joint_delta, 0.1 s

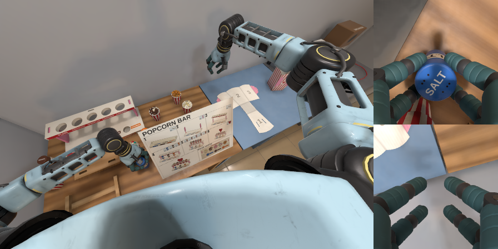R joints 86 39 -91 63 -98 72 122, 648 -290 239, 26 -1 -97, 11 99 2, 17, tips 19 -17 131, 19 17 131, -19 17 131, -19 -17 131. L joints 27 57 -64 121 63 -78 9, 289 171 65, -19 -17 -97, -68 74 0, 17, tips 19 16 130, 19 -17 130, -19 -18 131, -19 18 131. Torso joints 804. Base. Head -13 62. Camera 117 -14 686, 46 -11 -88, -22 -97 0

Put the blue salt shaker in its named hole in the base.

R501501500501500501501501t500500500i500500500m500500500r500500500 L507561526569537503586485t500490496i500516494m500518493r500481493 B500500500
